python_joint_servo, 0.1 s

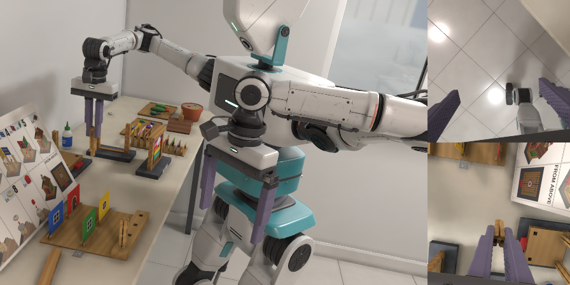R joints 124 70 -120 111 -78 88 -7, 404 -352 186, 0 1 -100, 71 -70 -1, 15. L joints 139 60 -125 116 -66 89 -123, 380 290 254, 0 0 -100, 14 -99 0, 128. Torso joints 366. Base. Camera 854 774 675, -60 -71 -37, -80 59 15
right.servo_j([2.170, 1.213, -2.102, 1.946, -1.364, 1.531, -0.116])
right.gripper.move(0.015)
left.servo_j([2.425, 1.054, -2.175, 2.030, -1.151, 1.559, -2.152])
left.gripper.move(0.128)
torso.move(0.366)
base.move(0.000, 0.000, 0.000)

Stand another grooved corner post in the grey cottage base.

right.servo_j([2.170, 1.336, -2.108, 1.861, -1.427, 1.587, -0.310])
right.gripper.move(0.000)
left.servo_j([2.423, 1.053, -2.177, 2.032, -1.154, 1.556, -2.150])
torso.move(0.367)
